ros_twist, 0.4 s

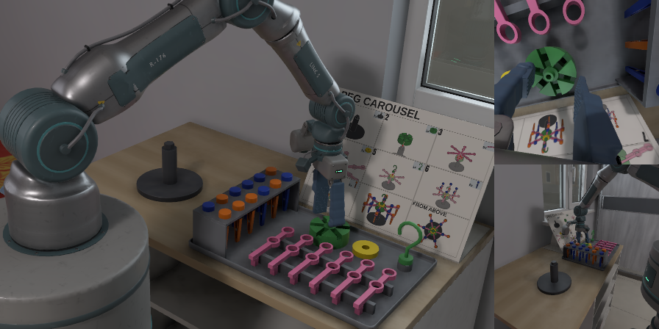R 586 -292 57, -1 1 -100, 69 73 0, 66. Base. Camera -744 -704 835, 82 37 -44, 43 -90 3

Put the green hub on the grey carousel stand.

twist: {linear: {x: -0.002, y: -0.002, z: -0.021}, angular: {x: -0.01, y: 0.00, z: 0.00}}
gripper: {position: 0.066}
cmd_vel: {linear: {x: 0.000, y: 0.000}, angular: {z: 0.000}}
